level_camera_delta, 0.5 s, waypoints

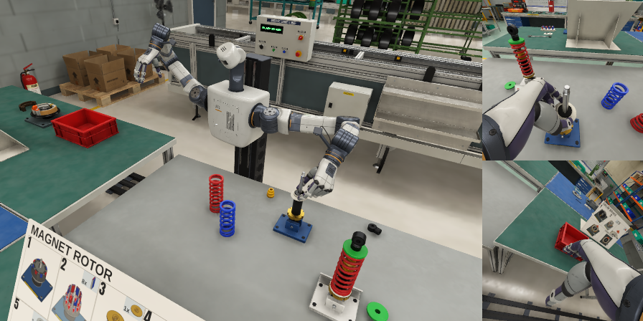R -426 464 1429, 0 100 0, -60 0 -80, 96, tips 15 -12 123, 21 106 124, 4 106 125, -13 107 122, -28 104 102. L 222 607 754, -60 80 6, 10 0 100, 22, tips 15 -21 124, 15 -72 125, 6 -45 67, -10 -42 59, -21 -41 53. Base. Camera 783, 2 55 84, 100 -4 0

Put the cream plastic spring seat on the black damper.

R500500500 L500568500500500500485t500494499i501505499m500500500r500500500l500499500 B500500500
